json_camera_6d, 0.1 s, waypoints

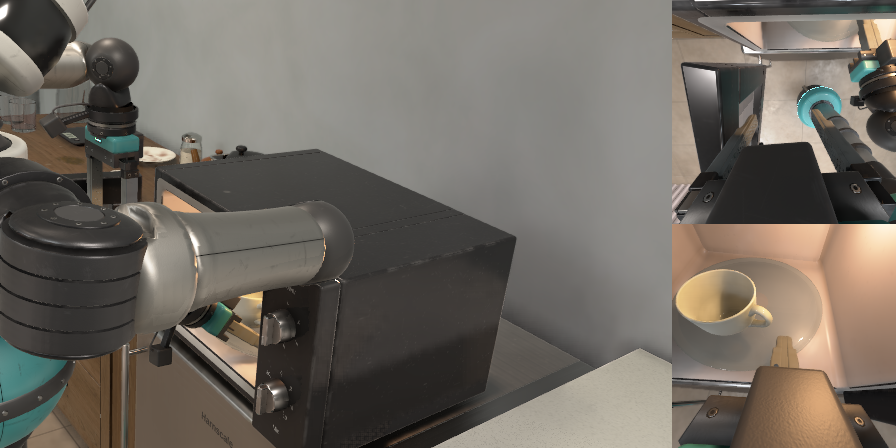R -109 175 1138, 53 47 71, 63 35 -70, 0. L -320 1 1104, -11 93 35, 69 33 -65, 80. Camera 644, 11 -93 -35
{"right": {"position": [-0.109, 0.175, 1.138], "rotation": [0.569, -0.815, 0.108, 0.626, 0.345, -0.699], "gripper": 0.000}, "left": {"position": [-0.320, 0.001, 1.104], "rotation": [0.716, -0.174, 0.676, 0.689, 0.326, -0.647], "gripper": 0.080}}

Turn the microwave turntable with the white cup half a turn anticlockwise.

{"right": {"position": [-0.085, 0.182, 1.136], "rotation": [0.611, -0.789, 0.067, 0.543, 0.356, -0.761], "gripper": 0.000}, "left": {"position": [-0.320, 0.001, 1.105], "rotation": [0.716, -0.174, 0.676, 0.689, 0.327, -0.647], "gripper": 0.080}}
